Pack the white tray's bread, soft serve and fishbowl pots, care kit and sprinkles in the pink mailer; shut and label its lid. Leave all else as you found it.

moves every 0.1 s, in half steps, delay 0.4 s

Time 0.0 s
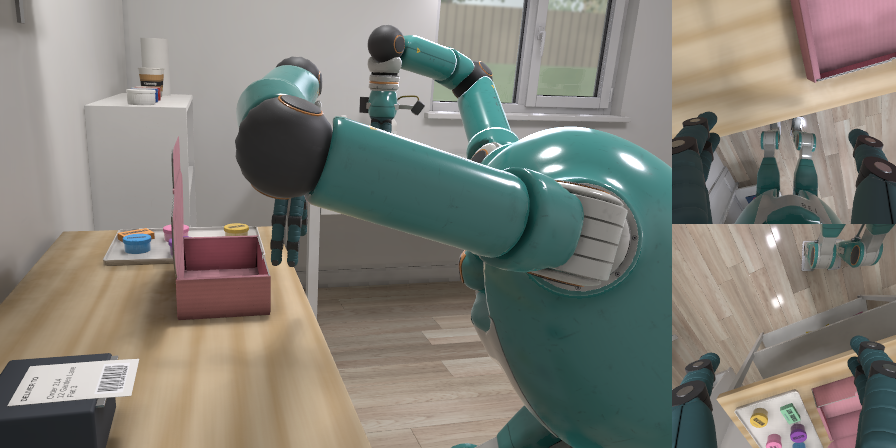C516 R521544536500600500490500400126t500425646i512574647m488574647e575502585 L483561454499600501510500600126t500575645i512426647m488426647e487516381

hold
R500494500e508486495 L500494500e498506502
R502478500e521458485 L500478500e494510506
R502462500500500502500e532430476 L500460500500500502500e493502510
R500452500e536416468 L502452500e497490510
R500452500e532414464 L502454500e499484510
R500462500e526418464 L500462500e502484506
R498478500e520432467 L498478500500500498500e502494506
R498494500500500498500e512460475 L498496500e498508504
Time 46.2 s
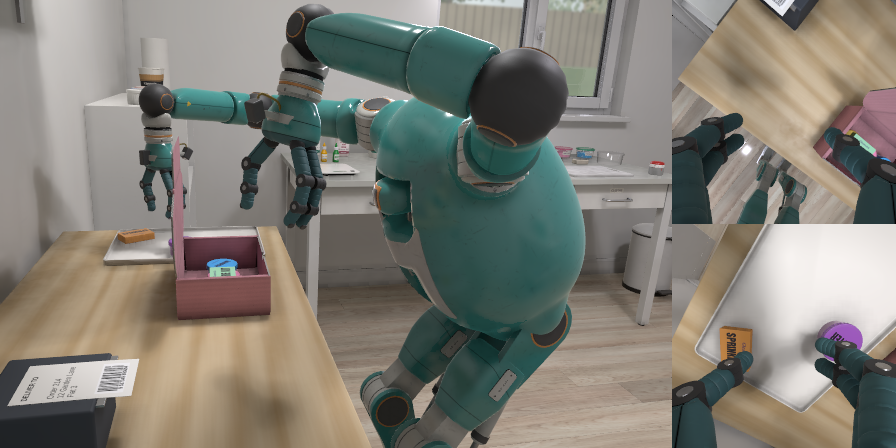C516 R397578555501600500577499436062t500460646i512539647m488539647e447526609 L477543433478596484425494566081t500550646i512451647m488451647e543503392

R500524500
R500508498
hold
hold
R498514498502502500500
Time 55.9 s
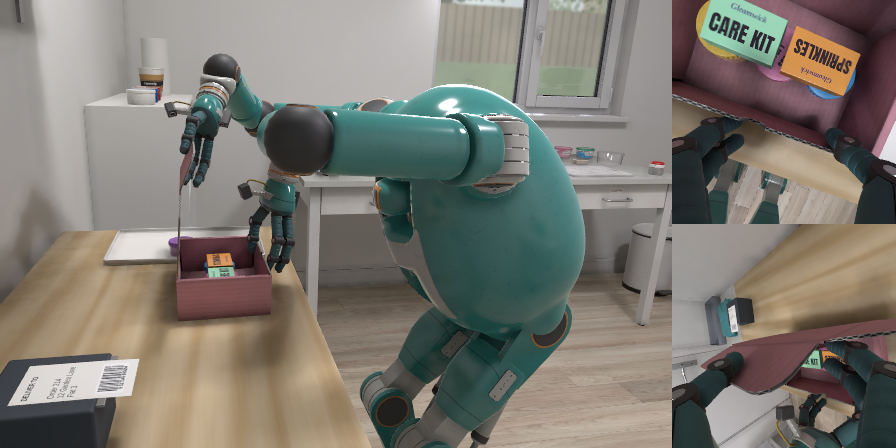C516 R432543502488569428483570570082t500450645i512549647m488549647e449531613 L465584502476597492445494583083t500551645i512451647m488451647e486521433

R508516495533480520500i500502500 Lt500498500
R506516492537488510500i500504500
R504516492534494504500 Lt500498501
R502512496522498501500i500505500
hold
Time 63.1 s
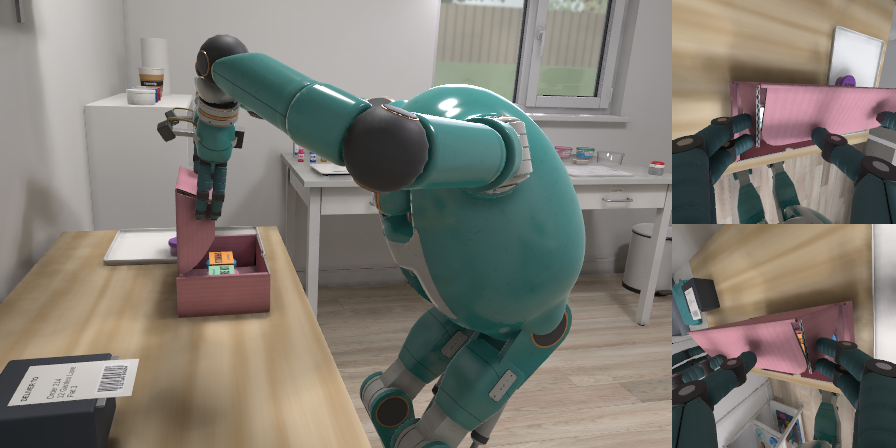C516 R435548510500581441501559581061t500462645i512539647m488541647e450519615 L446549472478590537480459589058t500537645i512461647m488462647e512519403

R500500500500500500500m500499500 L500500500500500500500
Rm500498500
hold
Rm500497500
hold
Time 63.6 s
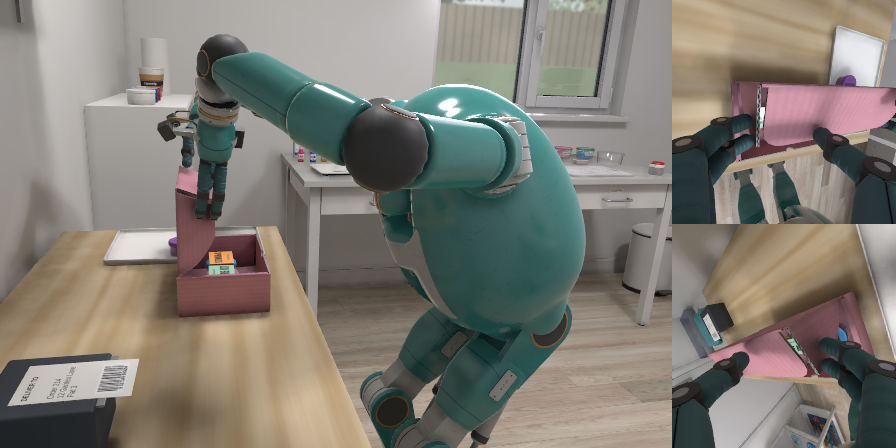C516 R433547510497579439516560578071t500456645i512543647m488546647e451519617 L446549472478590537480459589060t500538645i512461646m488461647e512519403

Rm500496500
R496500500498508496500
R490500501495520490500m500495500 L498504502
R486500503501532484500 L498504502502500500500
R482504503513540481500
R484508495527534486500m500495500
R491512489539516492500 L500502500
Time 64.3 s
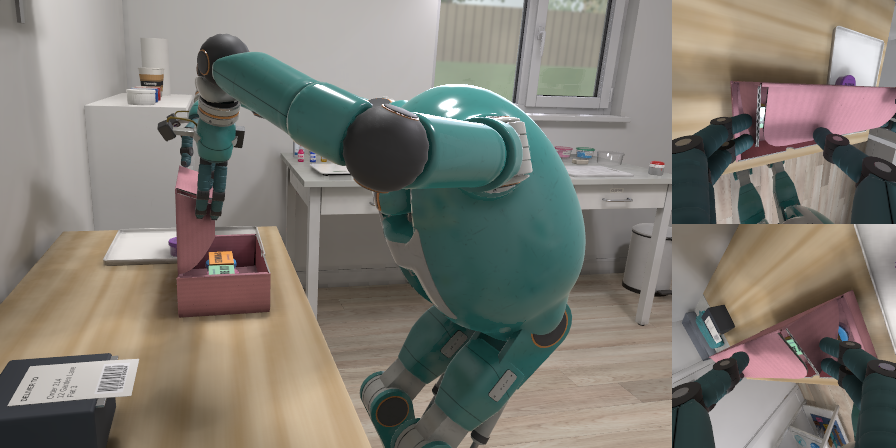C516 R432547511496579438523561576071t500456645i512543647m488545646e452519618 L446549472478590537480459589060t500538645i512461646m488461647e512519403

R499512488542502495500 L500502498502500500500
R501512488538494498500
R501508490526492502500
hold
R500502500502500500500
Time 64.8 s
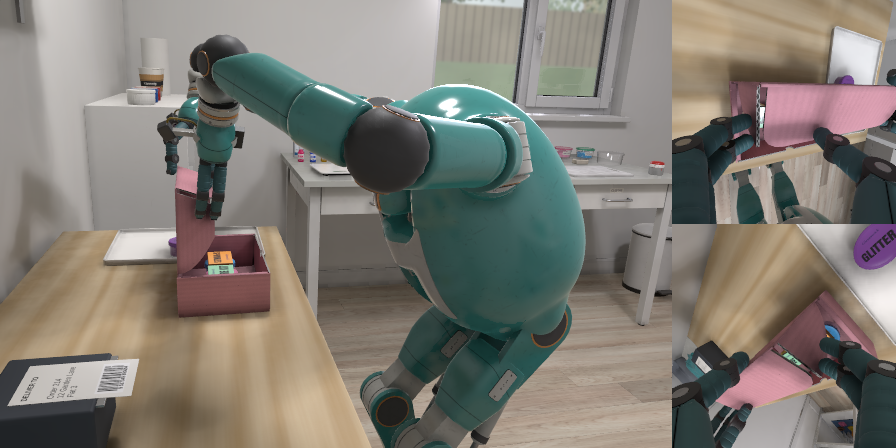C516 R429550510493592462546536581070t500456645i512543647m488542646e446514604 L446549472478590539480457588060t500539645i512461646m488461647e513519402

Rm500498501
hold
R504504498500494500500 L502502500508502500500
R512506499502484502500m500499500 L508500498522506501500
R522510499504478504500 L514498497534508504500
R528514502504476506500 L520500497542506507500
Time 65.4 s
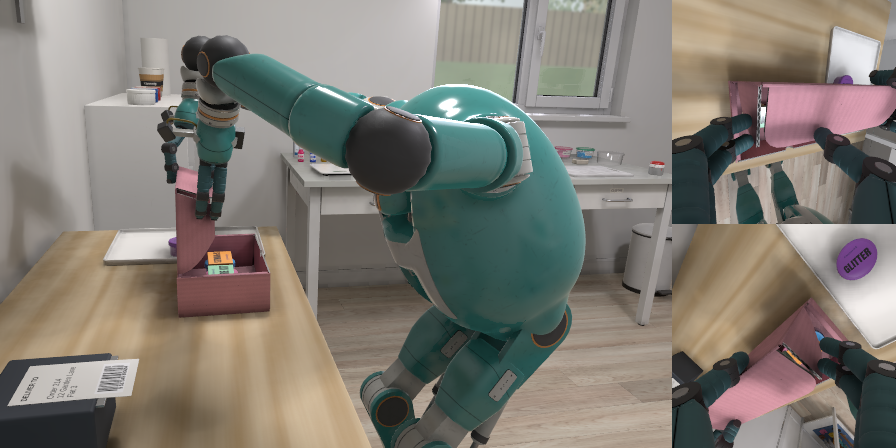C516 R429551509493596473543527586069t500456645i512543647m488542647e445512597 L446549472478589539480457588061t500539645i512461646m488461647e513519402

R532520504500480508500 L522504497542498505500
R536524506496488508500 L524512497536488502500
R535530510491492509500t500501501 L524520499528482500500m500501500
R533534510489492511500t500502501 L522528499520478497500
R534538508489490511500e512510541 L520534501514474497500
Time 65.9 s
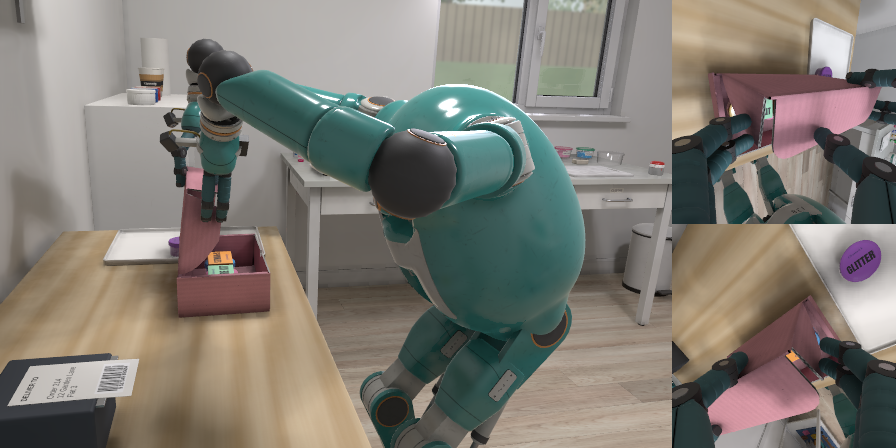C516 R434553510494596474528527592071t500455645i512543647m488543647e445514599 L450549472477575562486435575061t500539645i512460646m488462647e524528395

R532540508489488513500e512512539 L518538501508474497500
R528538506491486513500t500504500 L514542505490480495500t500499500
R524538505495486510500m500498499 L507546510470486496500
R518530503497486512500t500504500 L503538516458492499500
R518534503501486512500 L505540518452494499500
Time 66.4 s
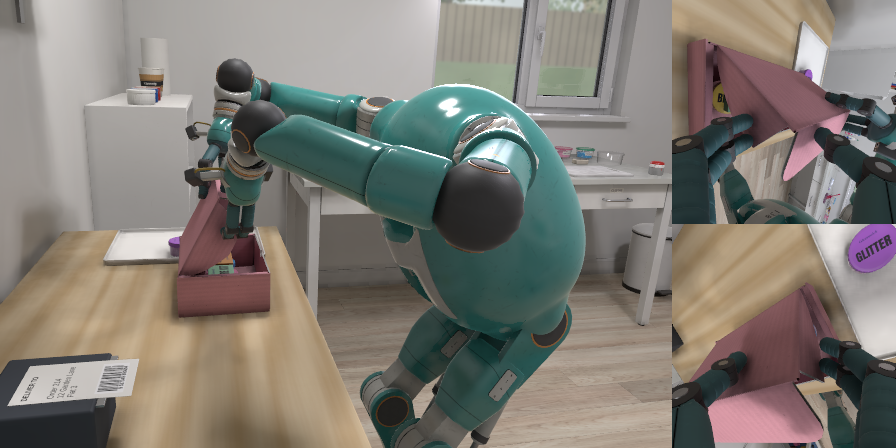C516 R443560512486592464517538591072t500454646i512543647m488543647e448517608 L456555472464562570473421556062t500540645i512462646m488460647e539530389

R514530503509486509500m500497500 L503534514450500495500
R508522504520482501500 L502524508453510487500e422482535
R504516504528480498500m500496500 L502518502455516481500
R502514504532480496500 L504516500455518477500
R502514504536482494500m500499500 L504518500458518473500
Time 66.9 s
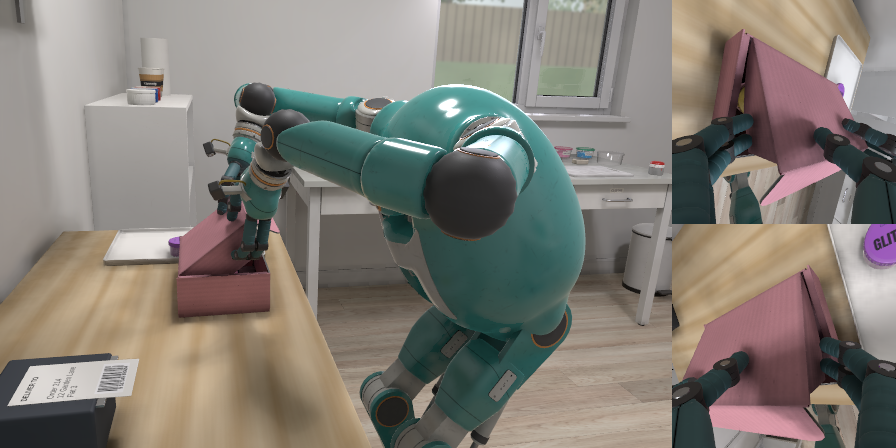C516 R448569513481589459501542591070t500456646i512543647m488544646e448521611 L458567475460581543465443574061t500539645i512462646m488460647e527527393

R502514502541484492500m500502501 L502518500460518471500t500504500i500495500m500496499
R502514500541486492500t500499500 L502518500464516474500t500505500
R500512500536488494500m500502500 L502514500469512476500t500505500m500495500
R500496502522494495500t500498500 L502498498481506483500
R500474504508502498500 L502478498492500494500
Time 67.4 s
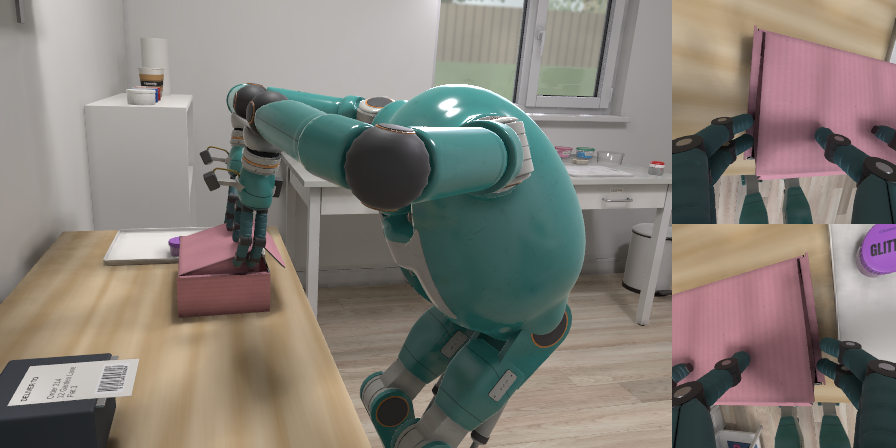C516 R449573515489598483484515598067t500458646i512543647m488541646e444519597 L459572475482598511471484594062t500540645i512462646m488462647e507523406

R500448506500508500500 L502452496498496500500
R500428508500510500500 L502432492502492502500
R500428502498524498500e508458504 L489428491504482502500e506478496
R504442492494546496500e506462498 L470436492508468502500t500499500e502466502
R507460484492562496500 L448458497512454503500
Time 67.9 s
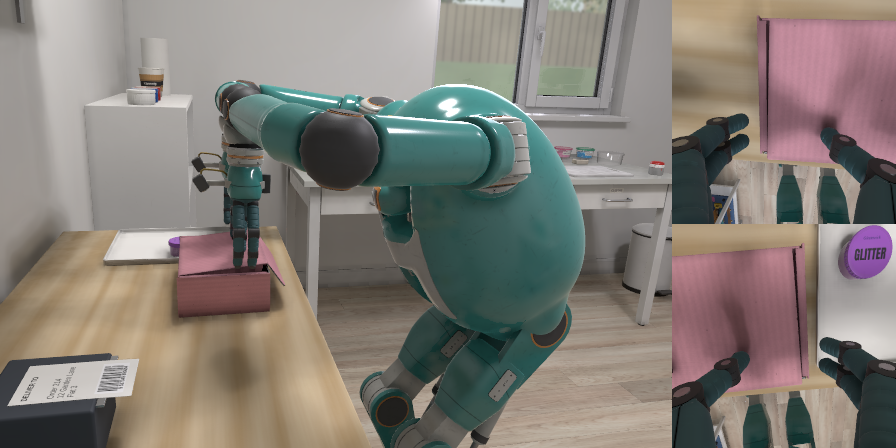C516 R449571516494600504479494598070t500456646i512543647m488543647e443515588 L460571474497600493475506597072t500546645i512457646m488456647e500519414

R511476479492570496500 L426480499516442507500
R512484473492572496500 L416496503518436507500t500499500
R512488473492572496500 L414500503518432507500
R514494471492572496500 L415506507516432507500
R516502465492572496500 L417512513515432509500
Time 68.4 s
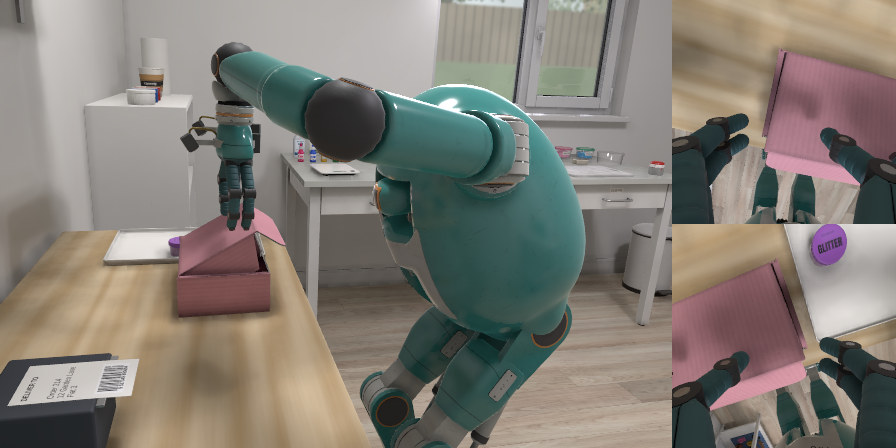C516 R451556514498600502518499598070t500456646i512543647m488543647e444507587 L452555472495600500449498586072t500545645i512457646m488456647e500512415

R518508461490572495500 L421520519517432509500
R518512461490572495500e501492482 L424532527517434509500
R516512467492562496500e503488480 L428538534515434509500
R512510475494548498500e501496482 L430538534515434509500
R507506484496530498500e501498488 L440534530514444507500
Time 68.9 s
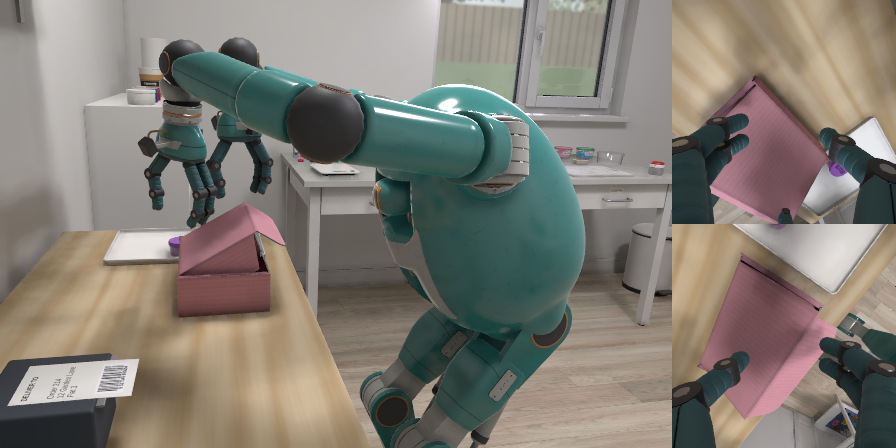C516 R455554506501600495576503565070t500456646i512543647m488543646e444505582 L429556475485598510408482536071t500545645i512457646m488456647e493515423

Re500498498 L454524523512458507500
L475516512506476504500
R500500500 L492506503502490502500
hold
L500500500
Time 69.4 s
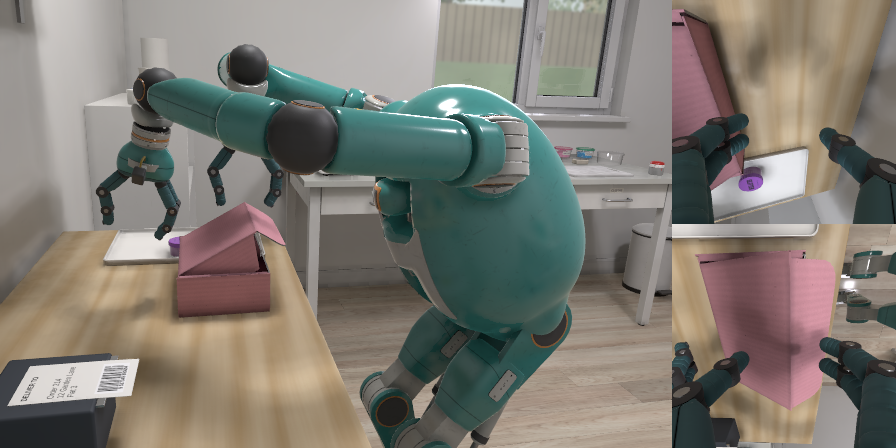C516 R458557498500599489597503526070t500456646i512543647m488543646e445504578 L410566483472595512406475478071t500545645i512457646m488456647e486521433

hold
Rt500499500i500501500m500501500 Lt500501500i500499500m500499500
R504508502t500498500i500502500 L502510500502502494500i500498500
R508518502500502502500 L502528502505504484500
R508528504m500501500 L502550502505506478500t500501500m500499500
R504530502 L502566504507506478500
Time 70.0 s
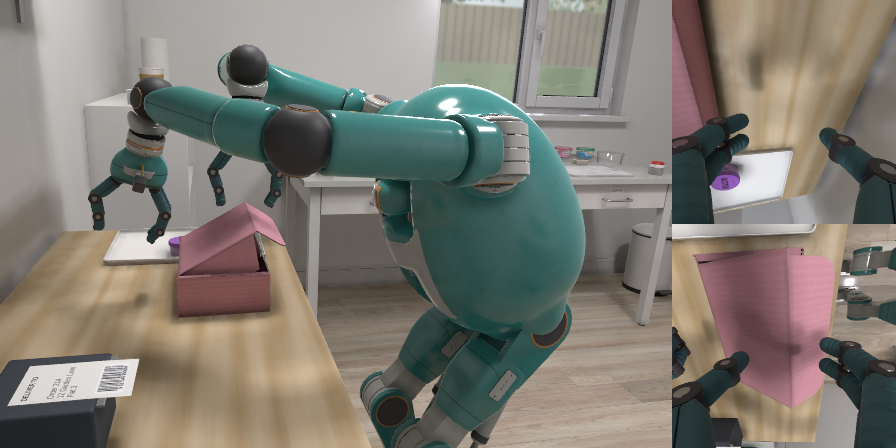C516 R458557498500599489597503526070t500456646i512543647m488544646e445504578 L408567484470595512408474470071t500545645i512457646m488456647e486521434

R500530502 L504568502505504482500
R502528500502500502500 L508560502
R498524500 L514542503
R492518498 L522522505
R486516497 L520508505
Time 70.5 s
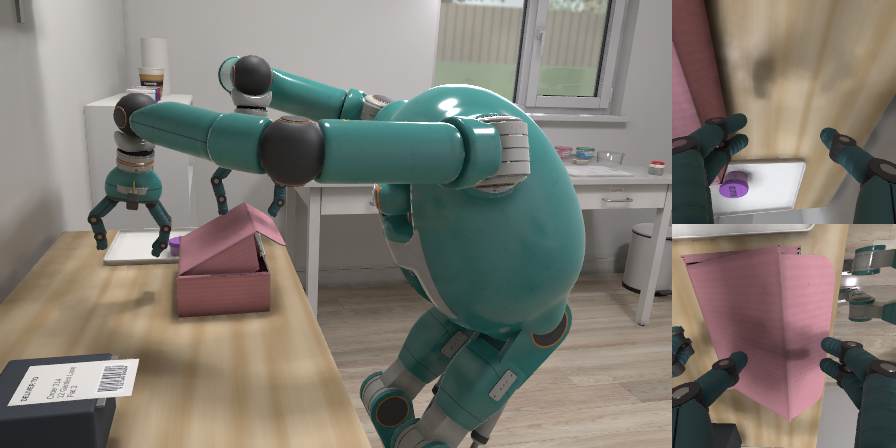C516 R459563499499599489597504525073t500454646i512545647m488544646e444507579 L409579484485597518404491473073t500546645i512456646m488456647e483528441

R482516497
R482514495
R482514495500500498500i500498500 Li500498500
R480514495500500496500i500497500
R480514495500500494500 Li500497500
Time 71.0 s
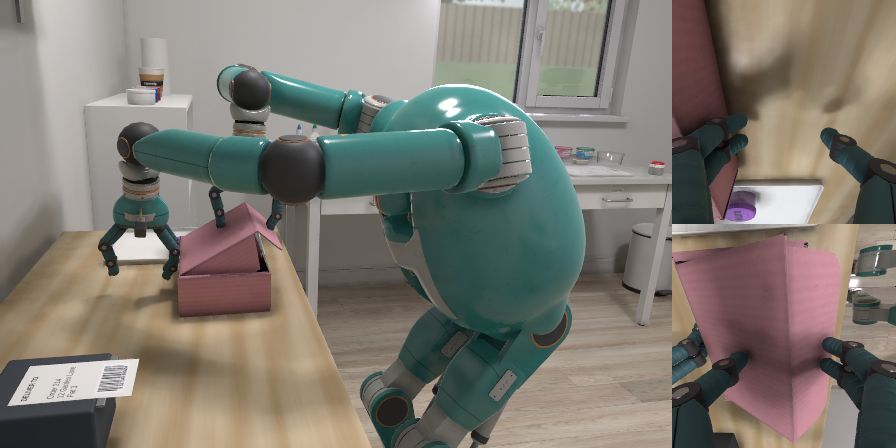C516 R458568499498599490597505525074t500454646i512547647m488545646e443510578 L412586485487598518404492473073t500546645i512456646m488455647e485532437

R486514497t500503500m500497500
R494516500t500506500i500495500m500494500
R498518500t500506500m500493500 Li500497500
R502520500t500506500i500494500m500492500
R504522502t500503500i500495500m500494500 Li500496500m500499500
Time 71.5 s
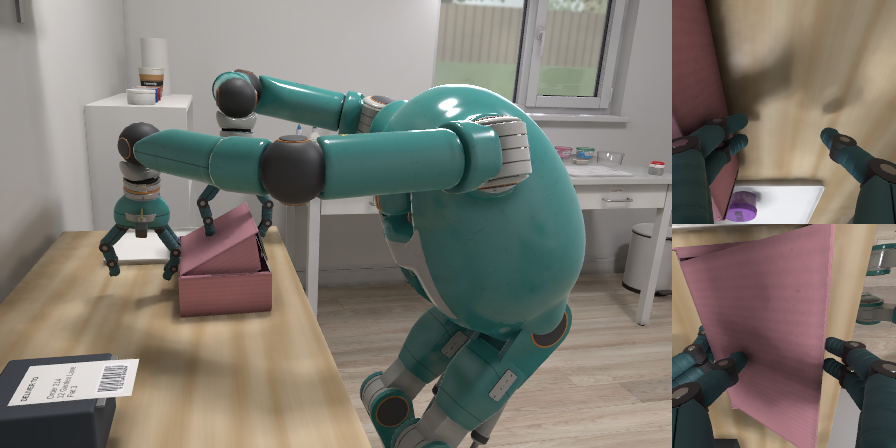C516 R453571497501599490597502525076t500454646i512547647m488547646e443512578 L413587485487598518404492473073t500546645i512456647m488455647e484532438

R506522502502500498500t500501500i500497500m500495500
R504520502t500500501i500498500m500496500
R502516502t500500501m500497500
Rt500500501i500499500
Rt500500501m500497500
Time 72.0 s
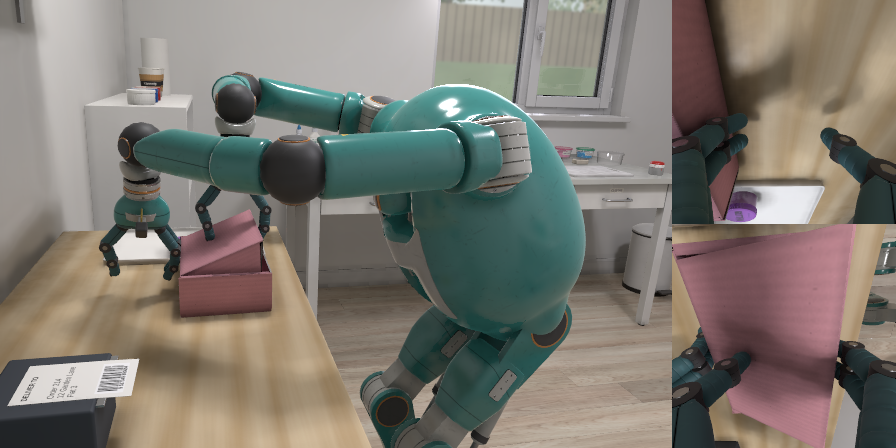C516 R453574497499599489597504525072t500457645i512546647m488547647e442513578 L413587485487598518404492473073t500546645i512456647m488455647e484532438

hold
R498512500 Li500496499
Rt500502501i500496500m500494500
Rt500503501i500495500m500493500 Lm500498499
R500510502t500501501i500496500m500495500 Lt500491500i500507500m500508500
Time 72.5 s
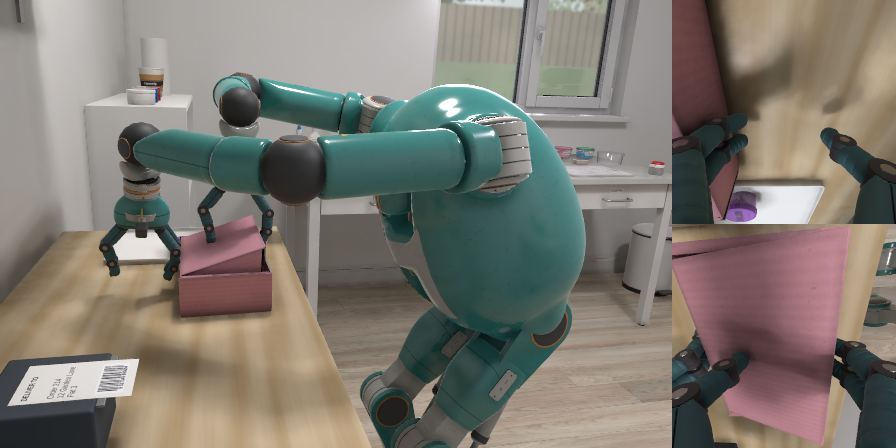C516 R454575498498599489597505525075t500456645i512548647m488548647e442514578 L413587485487598518404492473073t500546645i512456647m488455647e484532438

R504508502500500492500t500494501i500502500m500501500 Lt500488500i500512500m500512500
R506508502503500488500t500488501i500508500m500508500 L500498500t500488500i500512500m500512500
R506510502503500486500t500488500i500510500m500510500 Lt500488500i500512500m500512500
R506510500503500486500t500487500m500509500 L498498500t500488500i500512500m500512500
R506512502503500488500t500488499 Lt500497500i500503500m500503500
R508514502503500490500t500490499 L498490498t500498500i500502500m500502500
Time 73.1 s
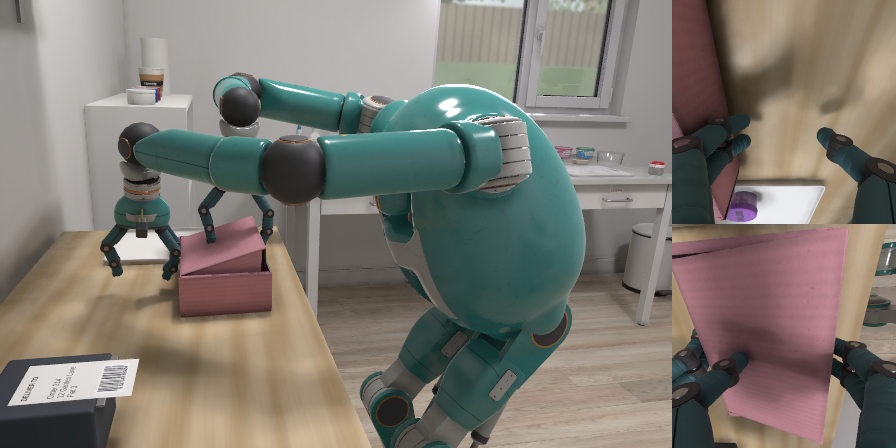C516 R454575498499599489597504525078t500454646i512549647m488549647e442514578 L413587485488598518404493474057t500537645i512463647m488463647e485532437

R508514502502500492500t500492499 L495474490t500498500i500501500m500501500
R508516502t500495499 L495458480t500494499i500505499m500505499
R508518502 L500446472t500499500i500501500m500501500
R506514502t500499500 L509436456t500496499i500504499m500504499
R504512502502500494500t500502501 L524430439498500502500t500500501i500501500m500502500
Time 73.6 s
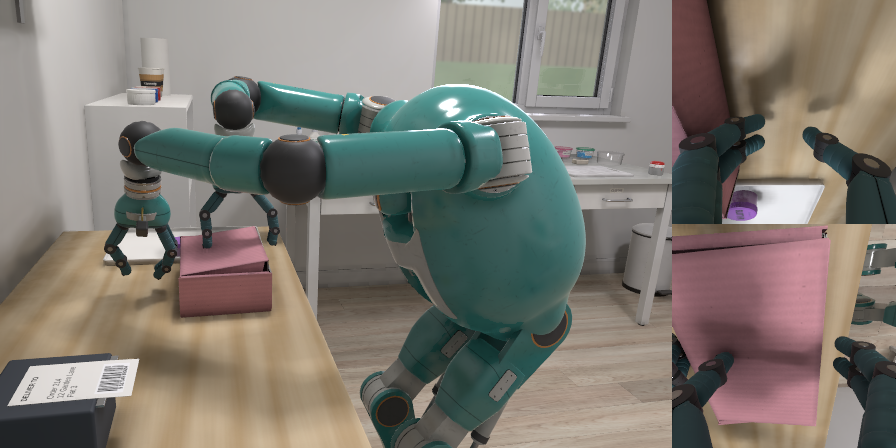C516 R456576498507599491597496525104t500438645i512558647m488559647e442516578 L413585485487598518404492474038t500528646i512473647m488472647e485530437

Rt500504501 L533442422496500508500t500497500i500502500
Rt500506501 L538464406493500516500t500494498i500504499m500504499
R502502502t500507502 L542486396491498521500t500501500i500500501m500500501
R502482502t500508502 L545496395489498523500
R491464515496502494500t500509502 L545500395489498523500
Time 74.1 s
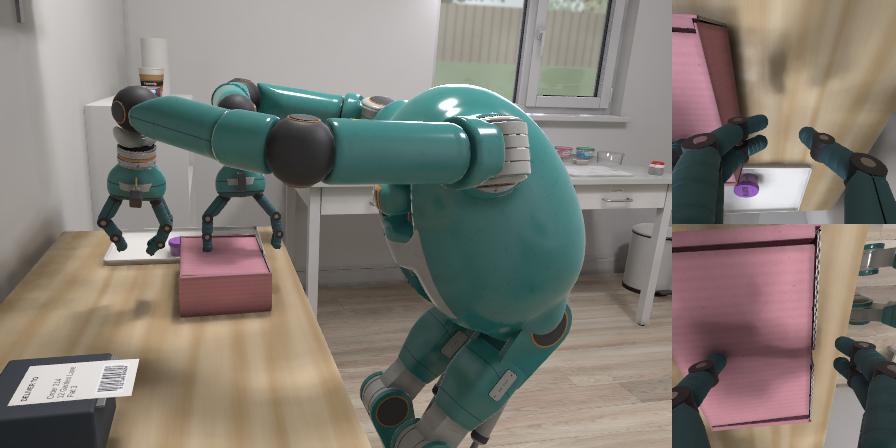C516 R458578498507599491597495525109t500433644i512558647m488559647e442517578 L416568473485597517404490473030t500523645i512477646m488477646e491522426

R470458536486502493500t500503501 L545500395489498523500e597490424
R452466557481502491500e510494597 L545500395489498523500
R442474569477502491500t500499500 L544500397489498523500
R444480565476502493500 L543500394489498523500
R457488551480500493500 L545504395489498523500
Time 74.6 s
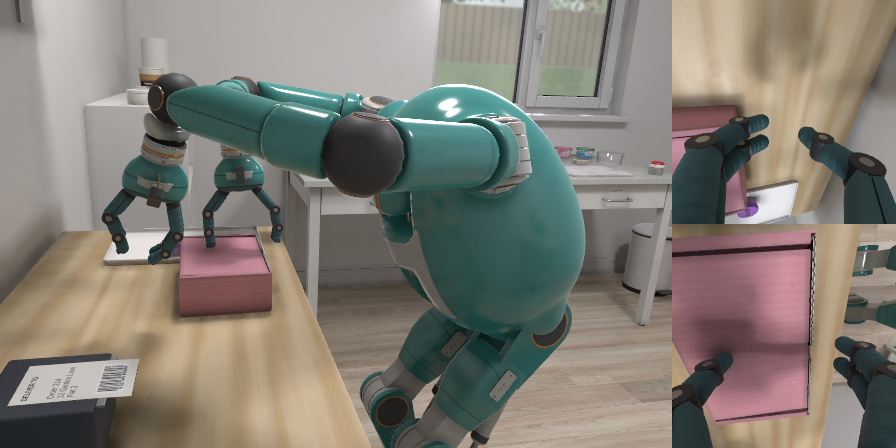C516 R456573501509599489597493524100t500441646i512558647m488559647e442515584 L427565444465593507409467474030t500524645i512477647m488477647e514520401

R472490532488500495500 L545502393489498523500
R489496513 L545502393487498523500
R498500502 L543502394489496523500
L542502396489496523500
L537512412489498523500
